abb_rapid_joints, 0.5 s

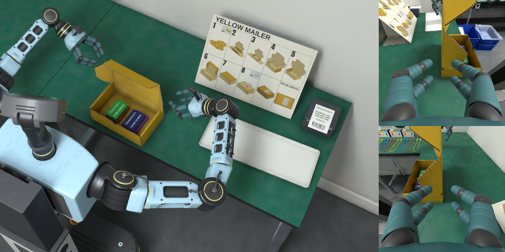R joints 59 61 -54 87 131 -72 17, 521 -195 176, 7 86 -50, 100 -7 2, 34, tips 19 -25 131, 19 25 131, -19 25 131, -19 -25 131. L joints 55 40 -35 71 113 -91 17, 548 172 176, -5 -87 -50, -100 7 -2, 33, tips 18 25 131, 19 -25 131, -19 -25 131, -19 25 131. Torso joints 617. Base. Camera -386 -638 1692, 47 20 -86, 46 -89 4
T_ROB_R: MoveAbsJ [58.8,60.9,-54.4,86.7,130.5,-72.4,17.3], vmax, fine, tool0;
T_ROB_R: g_MoveTo 33.5;
T_ROB_R: Set_thumb [18.6,-24.9,130.6];
T_ROB_R: Set_index [18.6,24.8,131.1];
T_ROB_R: Set_middle [-18.6,25.5,130.8];
T_ROB_R: Set_ring [-18.6,-25.0,131.2];
T_ROB_L: MoveAbsJ [54.6,40.3,-34.7,70.6,112.8,-91.3,17.1], vmax, fine, tool0;
T_ROB_L: g_MoveTo 33.3;
T_ROB_L: Set_thumb [18.3,24.5,130.6];
T_ROB_L: Set_index [18.6,-25.0,130.9];
T_ROB_L: Set_middle [-18.6,-25.0,130.7];
T_ROB_L: Set_ring [-18.6,24.9,130.9];
Set_torso [616.9];
Set_base [0.0,0.0,0.0];

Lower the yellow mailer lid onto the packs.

T_ROB_R: MoveAbsJ [59.9,56.2,-55.6,89.7,126.8,-69.5,21.1], vmax, fine, tool0;
T_ROB_R: g_MoveTo 33.7;
T_ROB_R: Set_index [18.6,24.1,130.8];
T_ROB_R: Set_middle [-18.6,25.6,130.8];
T_ROB_L: MoveAbsJ [54.5,36.8,-36.4,74.7,111.1,-89.2,19.8], vmax, fine, tool0;
T_ROB_L: g_MoveTo 33.5;
T_ROB_L: Set_thumb [18.3,25.3,130.6];
T_ROB_L: Set_index [18.6,-24.9,130.9];
T_ROB_L: Set_middle [-18.6,-25.4,130.3];
Set_base [0.2,0.1,0.0];
